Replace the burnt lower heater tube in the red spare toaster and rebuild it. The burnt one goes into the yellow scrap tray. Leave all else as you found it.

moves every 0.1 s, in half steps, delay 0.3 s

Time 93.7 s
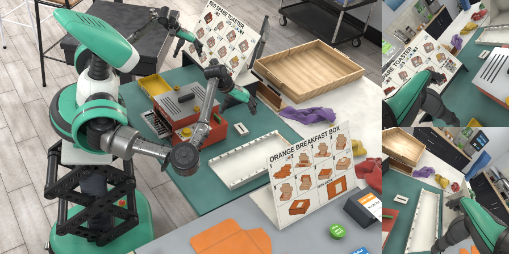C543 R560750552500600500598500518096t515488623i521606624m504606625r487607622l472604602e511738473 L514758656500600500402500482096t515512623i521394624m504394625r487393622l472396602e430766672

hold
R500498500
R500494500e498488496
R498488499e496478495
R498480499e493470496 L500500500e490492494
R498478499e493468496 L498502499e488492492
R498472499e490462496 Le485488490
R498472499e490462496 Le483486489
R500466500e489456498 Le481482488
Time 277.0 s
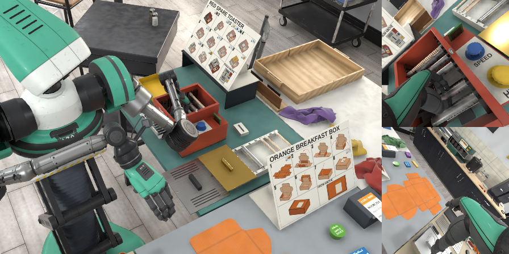C543 R490719419500600499582500442096t515488623i521606624m504606625r487607622l472604602e390688403 L503803598474595483419469450018t515469624i523436625m506436625r490457556l478458551e510751516

L499440502512500481500e512470493
L499424502517500477500
L499414502518500476500
L499408502517500473500
L500418500513500475500
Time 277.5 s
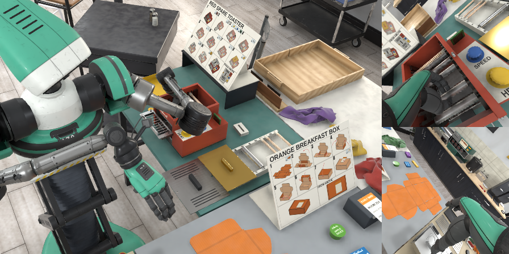C543 R490719419500600499582500442096t515488623i521606624m504606625r487607622l472604602e390688403 L503797598480597487418476449018t515469624i523436625m506436625r490457556l478458551e519734518

L501444498510500485500
L509468496505500492500
L523482491500500496500
L541482484
L569478470497500498500
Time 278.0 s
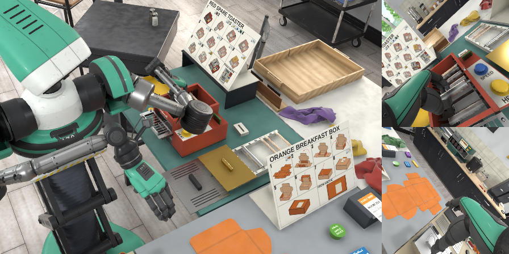C543 R490719419500600499582500442096t515488623i521606624m504606625r487607622l472604602e390688403 L504778598499600500415499447018t515469624i523436625m506436625r490457556l478458551e520730515

L590476460
L600484455497500498500
L605494455
L605502455497500498500
L605506455497500498500
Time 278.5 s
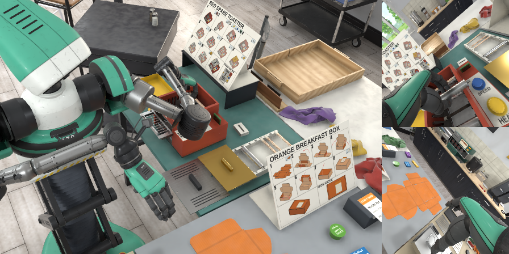C543 R490719419500600499582500442096t515488623i521606624m504606625r487607622l472604602e390688403 L517774593501600499415500447018t515469624i523436625m506436625r490457556l478458551e517728504

L603508454497500498500
L603510454
L602514456498500496500e488486478
L601522458e494488487
L599528456497500498500
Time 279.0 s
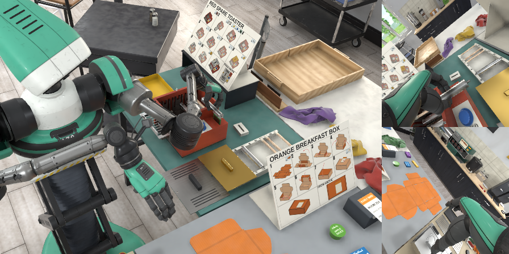C543 R490719419500600499582500442096t515488623i521606624m504606625r487607622l472604602e390688403 L543774581502600496415499447018t515469624i523436625m506436625r490457556l478458551e511725490

L595538459
L589550462498500496500
L582564465
L575574467e501538520
L572580470498500499500e503542525
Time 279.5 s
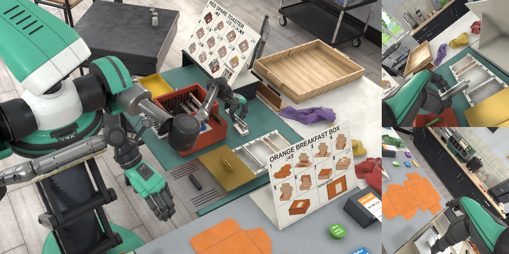C543 R490719419500600499582500442096t515488623i521606624m504606625r487607622l472604602e390688403 L568780570503600494415499447018t515469624i523436625m506436625r490457556l478458551e509723487

L569582470e507538533
L565576473497500498500
L551560480
L534542488
L515532495
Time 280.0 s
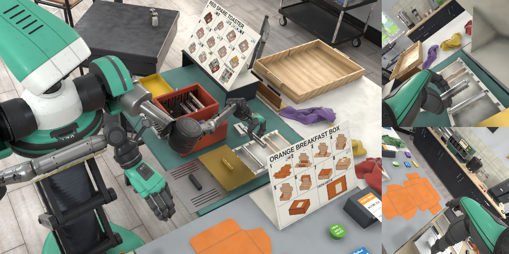C543 R490719419500600499582500442096t515488623i521606624m504606625r487607622l472604602e390688403 L588799561504600492415499447018t515469624i523436625m506436625r490457556l478458551e510731493

L504522498
L499512502
hold
hold
hold
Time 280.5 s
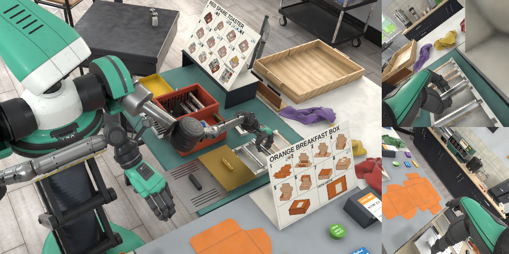C543 R490719419500600499582500442096t515488623i521606624m504606625r487607622l472604602e390688403 L596810558505599491415500447018t515469624i523436625m506436625r490457556l478458551e512735499

L496514502499500497500
L494528501
L494532501498500499500
L497522501
L498514503
L498508503
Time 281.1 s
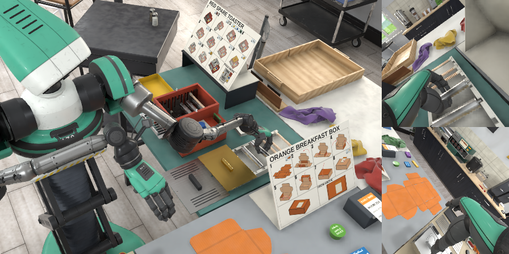C543 R490719419500600499582500442096t515488623i521606624m504606625r487607622l472604602e390688403 L596813558506599491415500447018t515469624i523436625m506436625r490457556l478458551e511738499

L498508503507500504500
L499510497512500508500
L502512494515500510500
L503510495513500509500e501498498
L501506498e503496499
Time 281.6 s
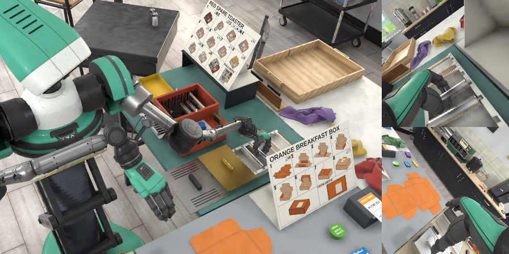C543 R490719419500600499582500442096t515488623i521606624m504606625r487607622l472604602e390688403 L595817559505599491415500447018t515469624i523436625m506436625r490457556l478458551e511740501

hold
hold
hold
L500500500
hold
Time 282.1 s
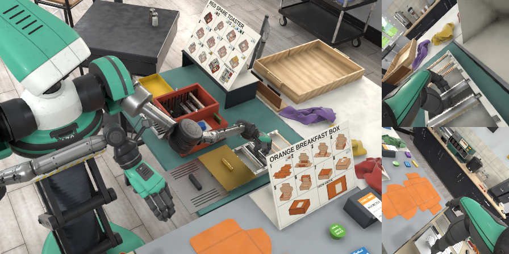C543 R490719419500600499582500442096t515488623i521606624m504606625r487607622l472604602e390688403 L595819558500600500415500447018t515469624i523436625m506436625r490457556l478458551e511739500

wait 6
Lt502476491i499511496m500510496
Lt501488497i500505499m500505499
Lt500501500i499500500m499500500
L500500500i500499500m500499500
Lt500501500i500499500m500498500
Lt500501500i500498500m500498500
Lt500503500i500497500m500497500
Lt500504500i500496500
Li500498500
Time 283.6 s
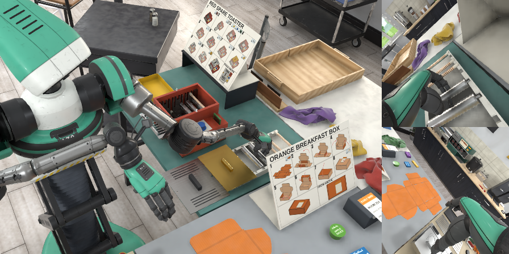C543 R490719419500600499582500442096t515488623i521606624m504606625r487607622l472604602e390688403 L595819558500600500415500447022t515471624i524434625m506434625r490457556l478458551e511739500

Lt500504500
Lt500504500
Lt500504500
Lt500505500
hold
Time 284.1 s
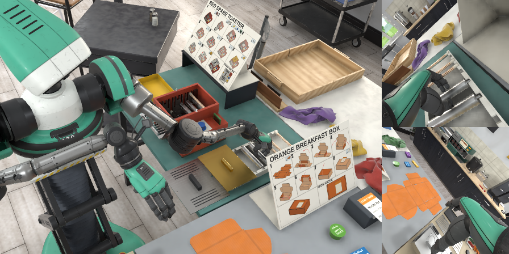C543 R490719419500600499582500442096t515488623i521606624m504606625r487607622l472604602e390688403 L596819558500600500415500447027t515473624i523431626m506431625r490457556l478458551e511739500

hold
Lt500505501
hold
hold
Lt500505501
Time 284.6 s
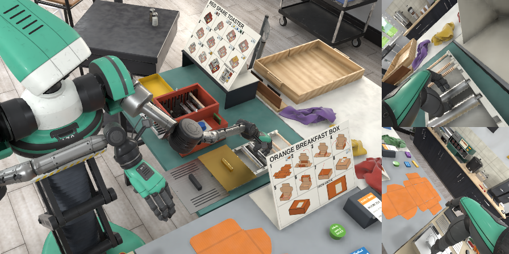C543 R490719419500600499582500442096t515488623i521606624m504606625r487607622l472604602e390688403 L596819559500600500415500447028t515474623i523431626m506431625r490457556l478458551e511739501

L498498499t500506501
L498490499
L499480497
L499470497
L498468499
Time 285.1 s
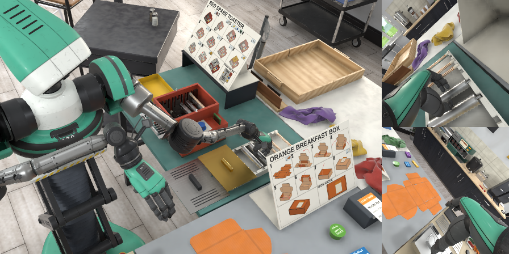C543 R490719419500600499582500442096t515488623i521606624m504606625r487607622l472604602e390688403 L596819559500600500415500447028t515474624i523431626m506431625r490457556l478458551e511739501

Lt500499500r500502502l500501502
Lt500497500r500501504l500501503
Lr500502507l501502506
Lt500498500l501501503
L500498500r500500503l501502503
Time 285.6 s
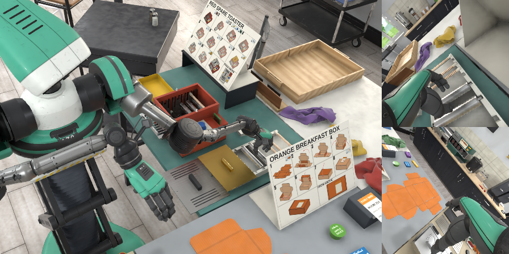C543 R490719419500600499582500442096t515488623i521606624m504606625r487607622l472604602e390688403 L595813558500600500415500447033t515479624i523431626m506431625r490457556l478458551e511737498

Lt500501501i500497501m500501499
Lt500510502i499487502m499512491r500500501
Lt500523501i496474501m499522475l500500501
Lt500530498i494470498m500520461r500500502l500500502
Lt500526497i494478496m501513465
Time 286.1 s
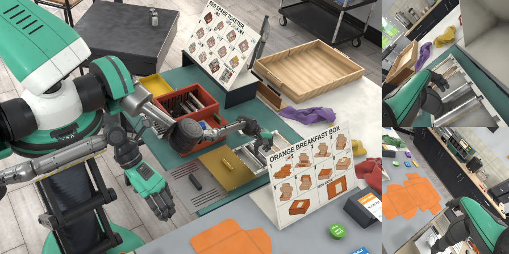C543 R490719419500600499582500442096t515488623i521606624m504606625r487607622l472604602e390688403 L595813558500600500415500447031t515477625i523430626m506431625r490459563l479461557e511737498

Li495489497m501504479r500500502
Ll500500501
Lm500500495r500501501
Lm500500496
hold
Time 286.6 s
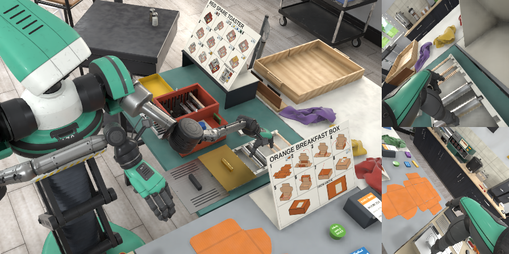C543 R490719419500600499582500442096t515488623i521606624m504606625r487607622l472604602e390688403 L595813558500600500415500447069t515510623i516396624m506457580r490459565l479461559e511737498

hold
hold
L499492502t500493502i500508502
L496486502t500487502i500514502
L490480508t500484501i500516501
L481478514t500488500i500512500
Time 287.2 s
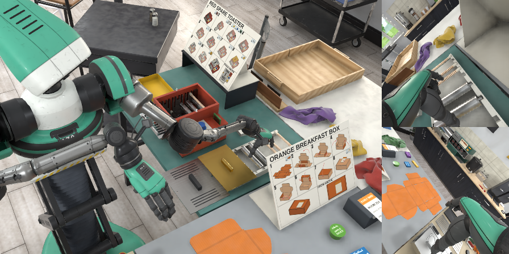C543 R490719419500600499582500442096t515488623i521606624m504606625r487607622l472604602e390688403 L595813558500600500415500447072t515512623i515394624m506457575r490460566l478461560e511737498

L466466528t500491500i500511500
L448452540t500489500i500512500
L435438553t500488500i500512500e497480482
L427434558t500490500i500512500e500478486
L423432558500500500500t500491500i500512500e502480489
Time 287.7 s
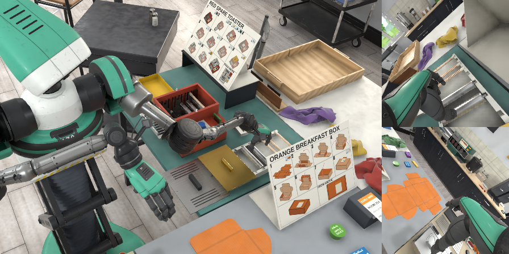C543 R490719419500600499582500442096t515488623i521606624m504606625r487607622l472604602e390688403 L592808561500600500415500447044t515494625i515415625m506457575r490460566l478461560e511735496

L420430558t500491500i500508500e503484495
L418432554t500490500i500506500e506484502
L415434555t500498499i500504499e510486506
L410442552t501491498i502513497m500500498r500500498l501499498e511490512
L404448550t500497500i500501500m500499500r499500500l501500500e513494518
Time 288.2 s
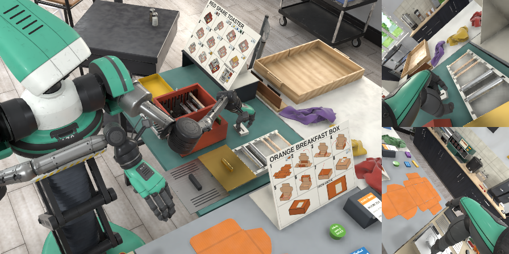C543 R490719419500600499582500442096t515488623i521606624m504606625r487607622l472604602e390688403 L574792575501600500415501447019t515478625i515433626m506457575r490460566l478461560e510731492

L401454548t501491498i501506498m500499499r500500499l500500499e515494521
L396462548t500502501i499494502m500500501r500500501l500500501
L394476544t500501501i499496501
L389490540t499503501
L386504537
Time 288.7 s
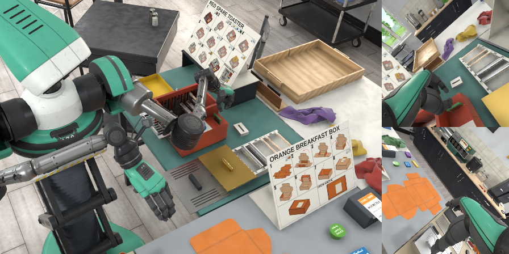C543 R490719419500600499582500442096t515488623i521606624m504606625r487607622l472604602e390688403 L551777587501600500415501447006t516469624i516440624m506456574r490460565l479461559e513728495

L385512531
L390516527
L402518523
L428520516
L456522510
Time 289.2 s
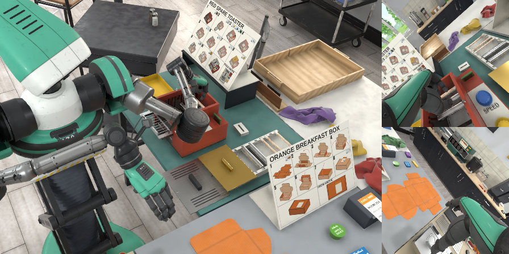C543 R490719419500600499582500442096t515488623i521606624m504606625r487607622l472604602e390688403 L523775597500600500415500447009t515470624i515437625m506457574r490460566l479461559e517731506

L479530503
L490540501
L497554501502498501500
L499558502
L500540500
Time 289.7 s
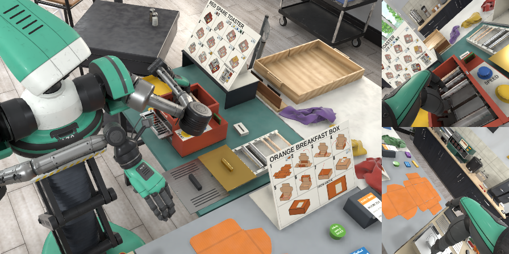C543 R490719419500600499582500442096t515488623i521606624m504606625r487607622l472604602e390688403 L507781600500600500415500447009t515470624i515437625m506457574r490460566l479461559e519733516

L500514500500500500500
hold
hold
L500500500
L498514499
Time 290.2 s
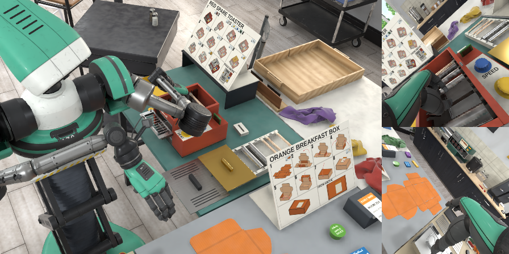C543 R490719419500600499582500442096t515488623i521606624m504606625r487607622l472604602e390688403 L507791601500600500415500447009t515470624i515437625m506457574r490460566l479461559e519734516

L495540497e501500506
L492560497e501504510
L496564500e500508512
L497556501
L500546500
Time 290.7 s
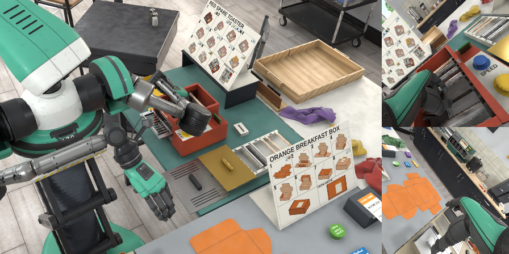C543 R490719419500600499582500442096t515488623i521606624m504606625r487607622l472604602e390688403 L506796600500600500415500447009t515470624i515437625m506457574r490460566l479461559e519734517

L501536498
L500524500
L498514499
hold
hold
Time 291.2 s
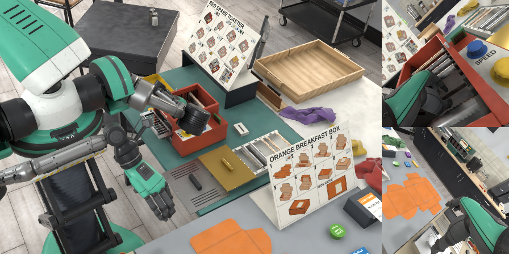C543 R490719419500600499582500442096t515488623i521606624m504606625r487607622l472604602e390688403 L506809600500600500415500447009t515470624i515437625m506457574r490460566l479461559e519737519

Lt500498500i500502500
Lt500495500i500505500
hold
Lt500496500i500505500
Lt500496500i500501500
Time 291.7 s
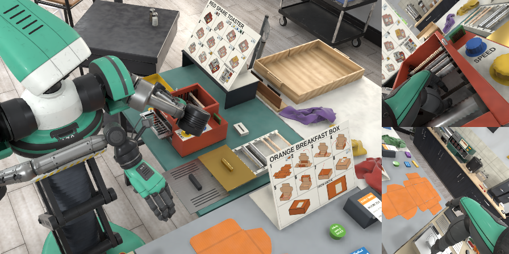C543 R490719419500600499582500442096t515488623i521606624m504606625r487607622l472604602e390688403 L506810600500600500415500447007t515469624i515438625m506457574r490460566l479461559e518737519

Lt500496500
Lt500496500
Lt500498499i501505499
Lt501495498i502510497m500500498r500500498l500500499
Lt501491496i502514495m500500497r500500497l501500497
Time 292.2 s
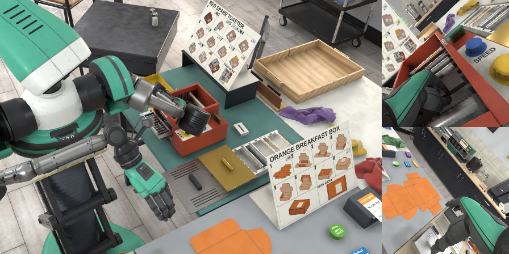C543 R490719419500600499582500442096t515488623i521606624m504606625r487607622l472604602e390688403 L506810600500600500415500447000t515463625i516440626m506457574r490460566l479461559e518737519

Lt501490497m500500497
Lt501490497i502512496m500500497r500500497l501499497
Lm500500497r500500497
Lm500500497r500500497l500500498
Lm500500497r500500497l500500498
hold
